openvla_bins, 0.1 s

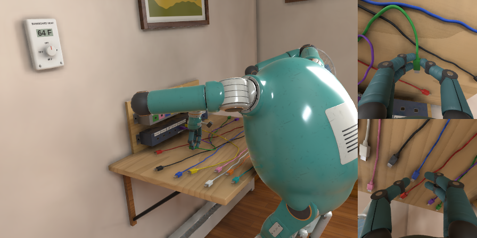R 389 -25 1680, 4 93 37, -99 1 10, 29, tips 0 -24 146, 12 23 147, -12 23 146. L 70 123 1420, -1 94 34, -43 31 -85, 8, tips 0 13 145, 12 -11 146, -12 -14 147. Base. Camera 553, -9 -96 -27

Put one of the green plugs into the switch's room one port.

142 127 131 130 138 131 59 128 128 128 128 128 128 128 128 128 128 122 141 129 138 131 0 128 128 128 128 128 128 128 128 128 128 128 128
